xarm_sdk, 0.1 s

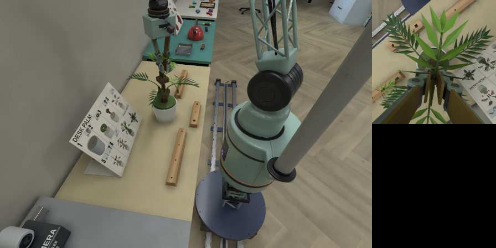R 487 -269 1088, -2 1 -100, 71 70 0, 11. Base. Camera 251 574 1583, 9 -68 -72, -99 -15 2
arm.set_servo_cartesian([487.4, -268.8, 1087.6, -179.7, -1.0, 134.5])
arm.set_gripper_position(53)
base.move(0.0, 0.0, 0.0)

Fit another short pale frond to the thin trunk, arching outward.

arm.set_servo_cartesian([487.4, -268.8, 1070.6, -179.7, -0.7, 134.5])
arm.set_gripper_position(1)
base.move(0.1, 0.1, 0.0)
